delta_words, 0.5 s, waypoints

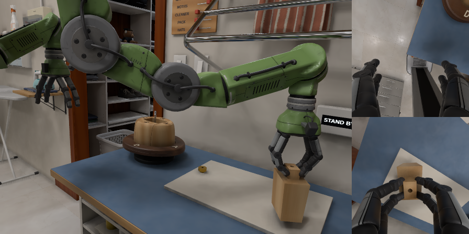R 295 244 576, 0 100 0, -99 0 11, 19, tips 18 -18 145, 18 17 146, -18 17 146, -18 -18 146. L -416 153 880, 0 100 0, 92 0 -39, 126, tips 18 74 147, 18 -74 147, -18 -74 147, -18 74 147. Base. Camera 403, 1 21 98, 100 -4 0

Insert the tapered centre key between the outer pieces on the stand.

R left 155 up 25 away 112 ccw 14 close 15t500528486i500461477m500460476r500540476 L left 1 tipaway 0 B500500500
